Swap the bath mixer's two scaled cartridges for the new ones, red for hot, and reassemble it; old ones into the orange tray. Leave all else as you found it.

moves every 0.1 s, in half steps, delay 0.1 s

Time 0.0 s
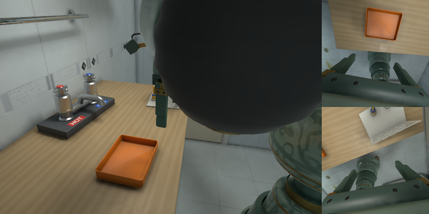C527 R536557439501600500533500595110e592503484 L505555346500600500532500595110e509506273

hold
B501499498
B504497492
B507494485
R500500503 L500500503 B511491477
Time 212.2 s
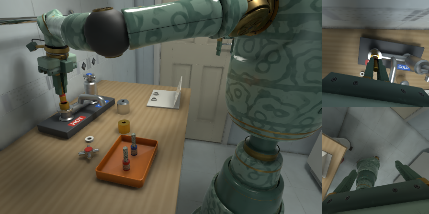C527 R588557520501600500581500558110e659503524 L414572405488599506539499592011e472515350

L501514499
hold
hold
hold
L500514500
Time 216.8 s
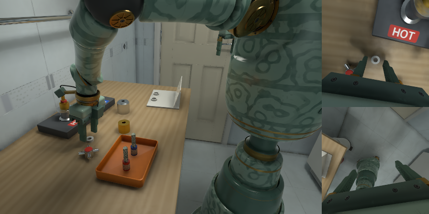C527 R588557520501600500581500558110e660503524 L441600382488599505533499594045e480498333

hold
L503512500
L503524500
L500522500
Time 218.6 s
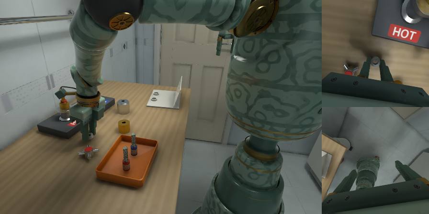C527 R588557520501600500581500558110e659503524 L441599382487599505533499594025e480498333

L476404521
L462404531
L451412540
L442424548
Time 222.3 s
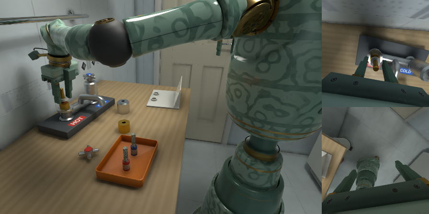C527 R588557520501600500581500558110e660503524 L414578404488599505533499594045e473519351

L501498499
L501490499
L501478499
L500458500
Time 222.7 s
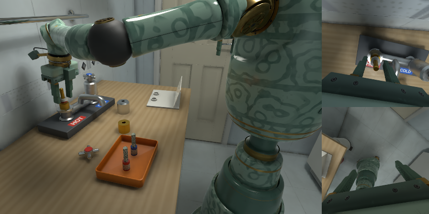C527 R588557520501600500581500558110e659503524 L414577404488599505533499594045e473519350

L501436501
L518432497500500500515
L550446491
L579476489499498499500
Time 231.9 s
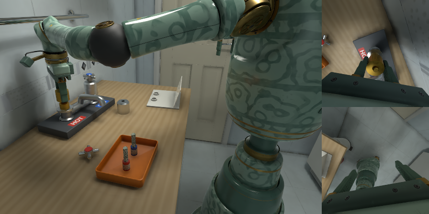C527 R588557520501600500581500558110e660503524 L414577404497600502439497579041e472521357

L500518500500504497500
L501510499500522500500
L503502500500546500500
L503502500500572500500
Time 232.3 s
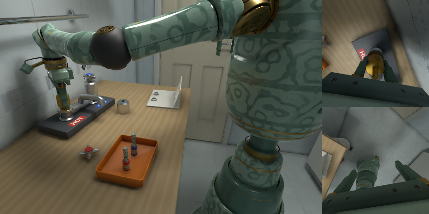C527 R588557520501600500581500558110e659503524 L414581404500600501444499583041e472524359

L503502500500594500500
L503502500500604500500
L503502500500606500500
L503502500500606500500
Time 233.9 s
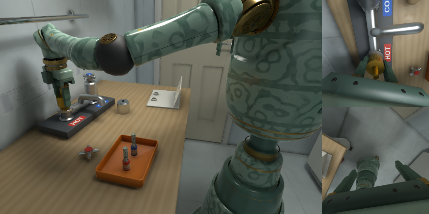C527 R588557520501600500581500558110e660503524 L414581404500600501573501432041e473528360

L501502499500600500500
L501502499500564500500
hold
L501502499500504500500
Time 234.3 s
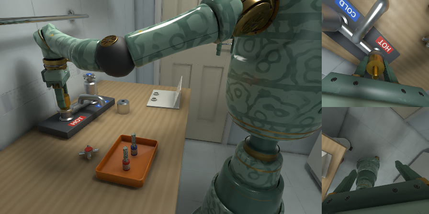C527 R588557520501600500581500558110e660503524 L414582404500600501516501401041e473529361

hold
L501502499500502500510
L501502499500502500509
hold
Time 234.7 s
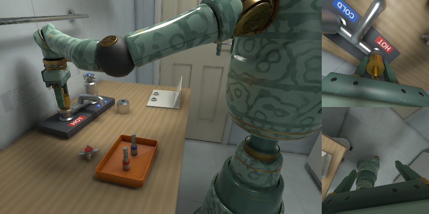C527 R588557520501600500581500558110e660503524 L414582404500600501515501401050e473529361

hold
L501498501500492500500
L501498501500456500500
L500500500500418500500
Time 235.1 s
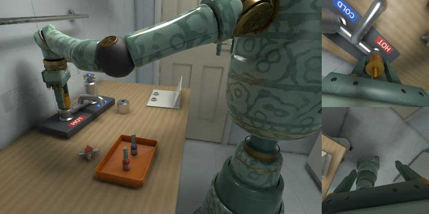C527 R588557520501600500581500558110e660503524 L415582404500600501528501404050e473529361

L500500497500400500500
L501498499500398500500
L500498500500394500500
L500500500500396500500
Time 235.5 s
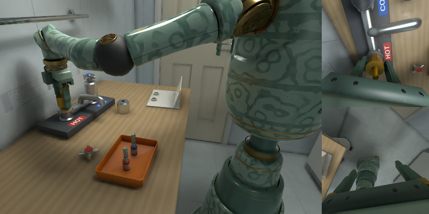C527 R588557520501600500581500558110e660503524 L414582404500600501585500448050e473527360

L500500500500396500500
L501498499500396500500
L501498499500394500500
L501498499500396500500
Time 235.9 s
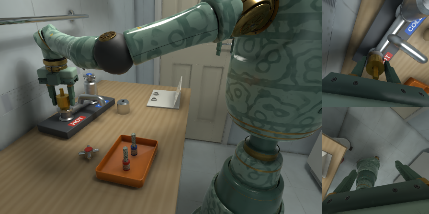C527 R588557520501600500581500558110e660503524 L414582404500600501598500521050e472526360

L500500500500396500500
L500500500500396500500
L500498500500394500500
L501498499500396500500
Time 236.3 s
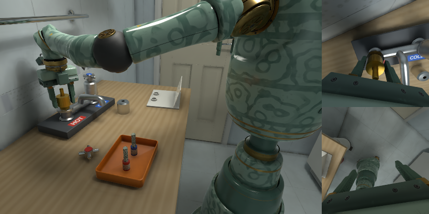C527 R588557520501600500581500558110e660503524 L414582404500600501555499583050e472525360

L501500499500396500500
L501500501500396500500
L501498501500394500500
L500498500500394500500
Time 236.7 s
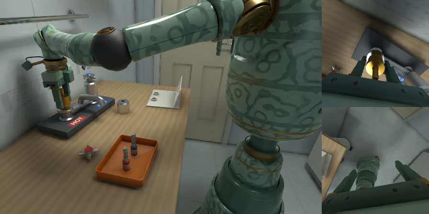C527 R588557520501600500581500558110e660503524 L414582404501600501492499600050e472524360

L500498497500396500500
L501500499500394500500
L501500499501394501500
L500498500501402501460
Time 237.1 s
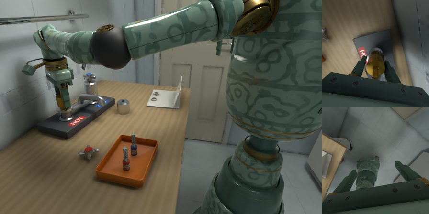C527 R588557520501600500581500558110e660503524 L414582404501600501425500566050e472523359

L500498500500432500460
L501498501500468500460
L501498501500510500500
L503498500500542500500
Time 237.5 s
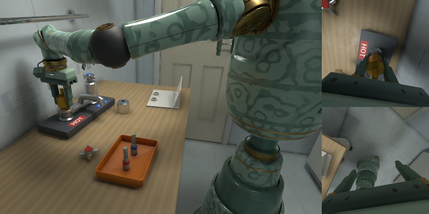C527 R588557520501600500581500558110e659503524 L414582404500600502405500532041e471522359

L503498500500576500500
L503498500500600500500
L503498500500612500500
L503498500500614500500
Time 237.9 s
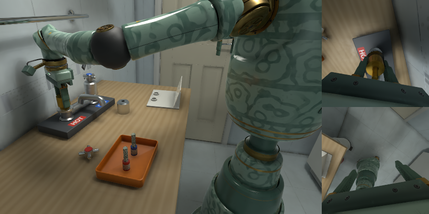C527 R588557520501600500581500558110e660503524 L414582404500600501438499578041e472523359

L503498500500614500500
L503498500500614500500
L503498500500612500500
L503498500500614500500
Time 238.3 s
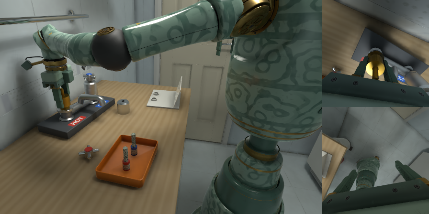C527 R588557520501600500581500558110e660503524 L414582404501600501514499599041e472524359

L503498500500612500500
L503498500500612500500
L503498500500612500500
L503498500500614500500
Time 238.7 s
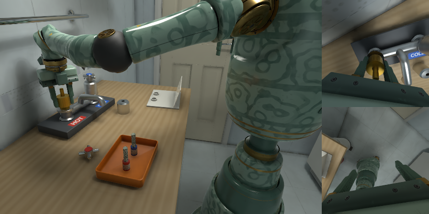C527 R588557520501600500581500558110e660503524 L414582404500600501582499558041e472525360

L501498499500614500500
L501498499500612500500
L501498499500610500500
L501498499500610500500
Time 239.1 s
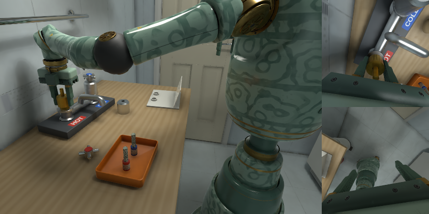C527 R588557520501600499581500558110e660503524 L414582404500600501598500479041e473526360

L501498499500612500500
L501498499500612500500
L501498499500612500500
L501498499500606500500
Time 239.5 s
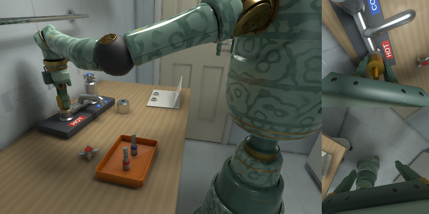C527 R588557520501600499581500558110e660503524 L414582404500600501543501410041e473528360

L501498499500566500500
hold
L500498500500504500500
hold
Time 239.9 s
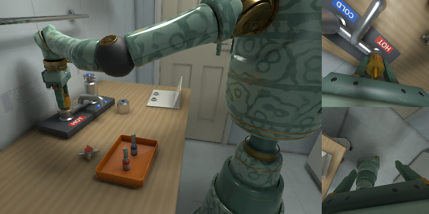C527 R588557520501600500581500558110e660503524 L414582404500600501515501401041e473528360

hold
L501498499500500500510
L501498499500500500509
hold
hold
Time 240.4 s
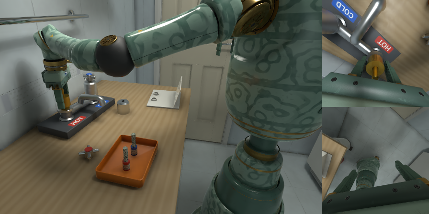C527 R588557520501600500581500558110e659503524 L414582404500600501515501401050e473528360

L500500500500492500500
L500500500500458500500
L501500501500420500500
L500498500500400500500
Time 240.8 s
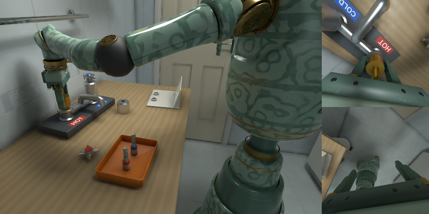C527 R588557520501600500581500558110e660503524 L414582404500600501527501404050e473528360

L501498499500396500500
L501500499500394500500
L500500500500394500500
L500498500500396500500
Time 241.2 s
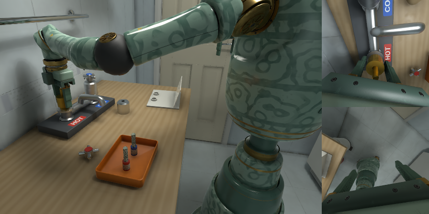C527 R588557520501600500581500558110e660503524 L414582404500600501585500448050e473527360

L500498500500396500500
L501500499500394500500
L501500499500394500500
L501498499500396500500
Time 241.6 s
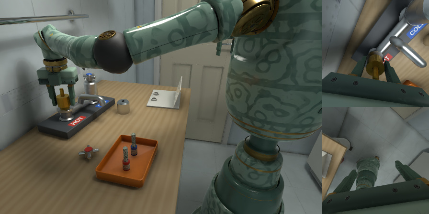C527 R588557520501600500581500558110e660503524 L414582404500600501598500522050e472526360

L500498500500396500500
L500498500500396500500
L501500501500396500500
L501500499500396500500
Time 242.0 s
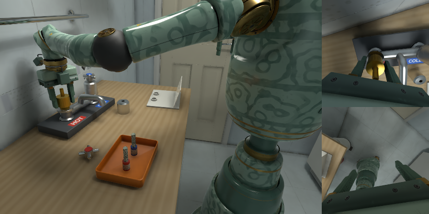C527 R588557520501600500581500558110e660503524 L414582404500600501555499583050e472525360

L501498499500396500500
L500498500501396501500
L500498500500396500500
L501500499500394500500
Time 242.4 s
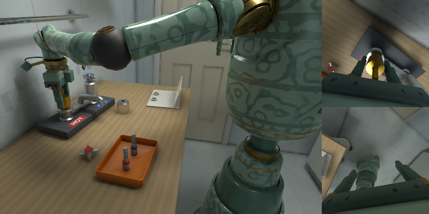C527 R588557520501600500581500558110e660503524 L414582404500600501473499596050e472523359

L501500499500396500500
L501498499500396500500
L500498500500400500460
L501500501500430500460
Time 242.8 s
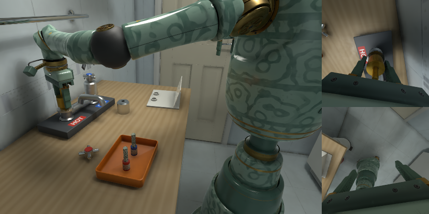C527 R588557520501600500581500558110e660503524 L414582404501600501419500559050e471522359

L501500501500468500460
L501500501500510500500
L501500501500544500500
L503500500500576500500
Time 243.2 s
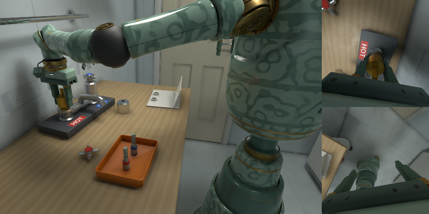C527 R588557520501600500581500558110e659503524 L414582404501600501408500539040e471522359

L503500500500600500500
L503500500500610500500
L501500501500614500500
L501500501500612500500
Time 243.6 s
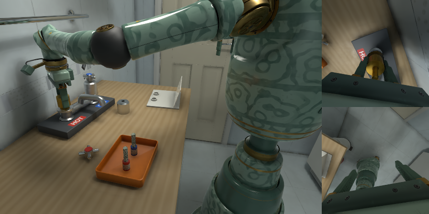C527 R588557520501600500581500558110e660503524 L414582404500600501446499584040e472523359

L500500500500612500500
L501500499500612500500
L501500499500612500500
L503500500500612500500
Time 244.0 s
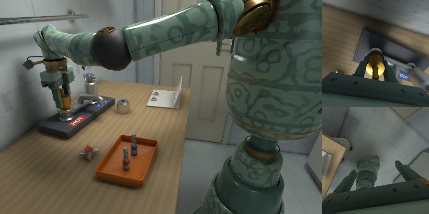C527 R588557520501600500581500558110e660503524 L414582404500600501525499597040e472524359

L501500501500612500500
L501500501500612500500
L501500501500610500500e503514505
L503500500500610500500
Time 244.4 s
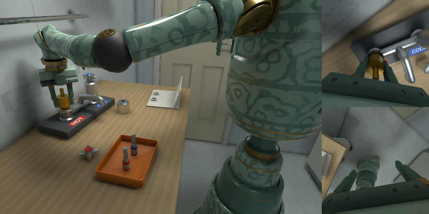C527 R588557520501600500581500558110e659503524 L414582404500600501592500539040e472526360

L503500500500612500500
L503500500499612499500
L503500500500612500500
L503500500500612500500
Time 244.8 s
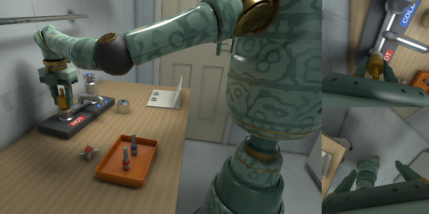C527 R588557520501600500581500558110e660503524 L414582404500600501592500460040e473528360

L503500500500612500500
L503500500500610500500
L501500501500604500500
L503500500500566500500
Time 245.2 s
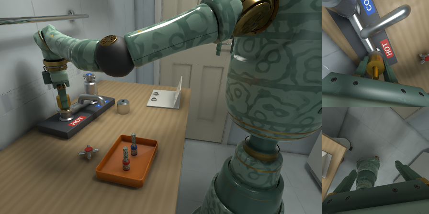C527 R588557520501600500581500558110e660503524 L414582404500600501543501410040e473528360

L503500500500526500500
hold
hold
L500500500500498500510
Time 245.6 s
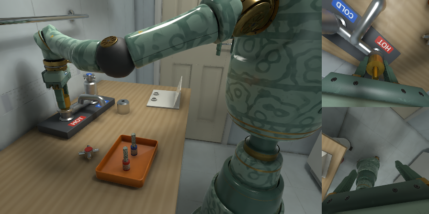C527 R588557520501600500581500558110e660503524 L414582404500600501515501401040e473529361

hold
hold
L501498499500500500500
L501498499500494500500
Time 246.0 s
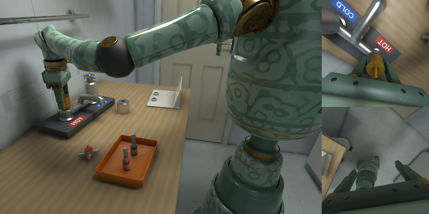C527 R588557520501600500581500558110e660503524 L414583404500600501515501401050e473529361

L500498500500458500500
L500500500500418500500
L501500499500400500500
L501498499500396500500
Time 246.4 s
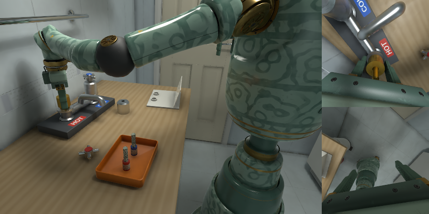C527 R588557520501600500581500558110e660503524 L414583404500600501552501414050e473528361

L500498500500394500500
L500500500500396500500
L500500500500396500500
L501498499500396500500
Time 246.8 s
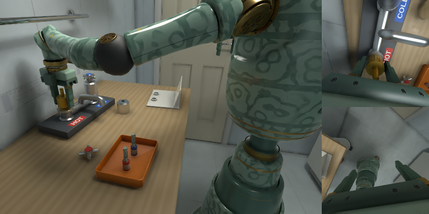C527 R588557520501600500581500558110e660503524 L414583404500600501599500483050e473527360

L501498499500396500500
L500498500500396500500
L500500500500394500500
L501500499500394500500
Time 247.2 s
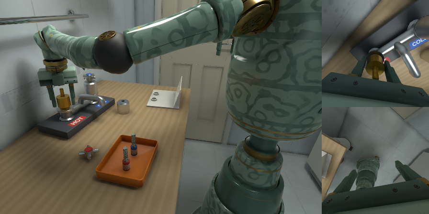C527 R588557520501600500581500558110e660503524 L414582404500600501588499548050e472526360

L501498499500394500500
L500498500500396500500
L500498500500396500500
L500500500500396500500
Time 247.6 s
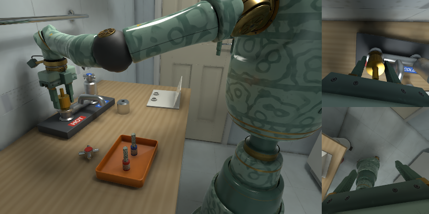C527 R588557520501600500581500558110e660503524 L414582404500600501520499598050e472525360

L501500499500396500500
L501500499500394500500
L500498500501394501500
L500498500500396500500
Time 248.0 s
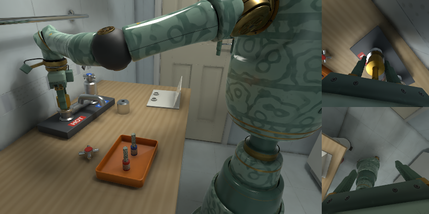C527 R588557520501600500581500558110e660503524 L414583404501600501455500589050e472524360

L501498499500396500500
L501500499500400500460
L500498500500430500460
L501498501500468500460
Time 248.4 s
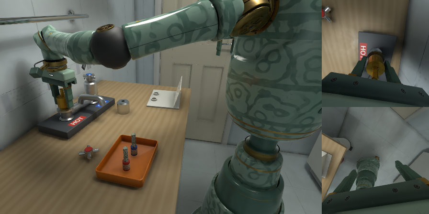C527 R588557520501600500581500558110e660503524 L414582404501600501407500537050e472523359

L501500501500510500500
L501500499500544500500
L501500499500576500490
L501500499500598500490
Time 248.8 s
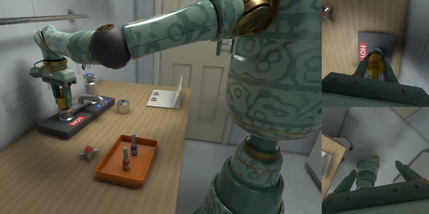C527 R588557520501600500581500558110e660503524 L414582404501600501418500557040e472523359

L501500499500610500490
L500500500500612500500
L500500500500610500500
L500500500500610500500
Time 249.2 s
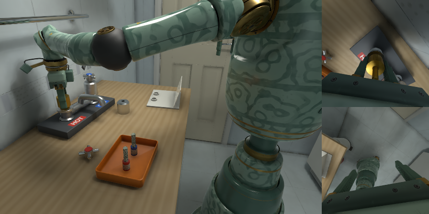C527 R588557520501600500581500558110e660503524 L414582404500600501474499597040e472524359

L500500500500612500500
L500500500501612499500
L500500500501612499500
L500500500500612500500
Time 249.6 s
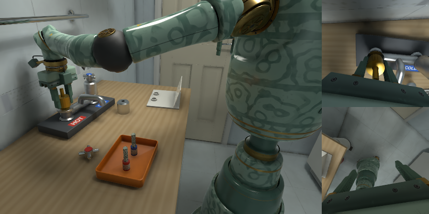C527 R588557520501600500581500558110e660503524 L414582404501600501553499585040e472525360

L500500500500612500500
L500500500500612500500
L501500501500612500500
L501500501500612500500
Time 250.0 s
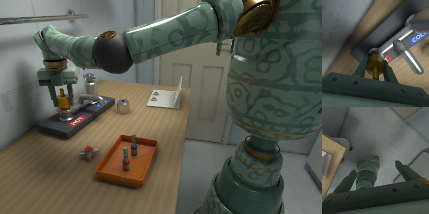C527 R588557520501600500581500558110e660503524 L414583404500600501598500520040e472526360

L501500501500612500500
L501500501500612500500
L501500501501612499500
L501500501501610499500
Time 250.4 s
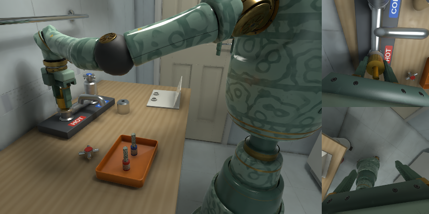C527 R588557520501600500581500558110e659503524 L414583404500600501582501443040e473527360

L503500500500612500500
L503500500500606500500
L503500500500566500500
L503500500500526500500
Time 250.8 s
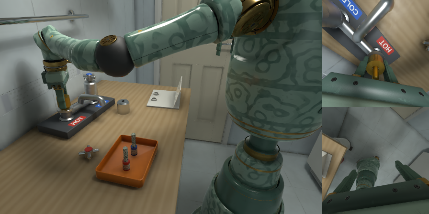C527 R588557520501600500581500558110e660503524 L414583404500600501517501401040e473528361

hold
hold
L503500500500500500510
hold
